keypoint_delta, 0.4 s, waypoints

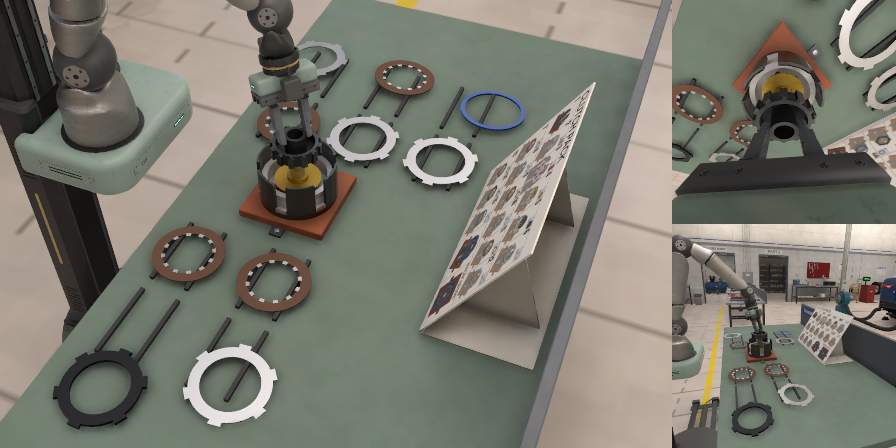R -89 1015 1188, 14 95 -28, 89 0 45, 39. Base. Camera 1178, -1 73 69, 100 1 0

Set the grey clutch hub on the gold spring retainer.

R500508502506500503492500496
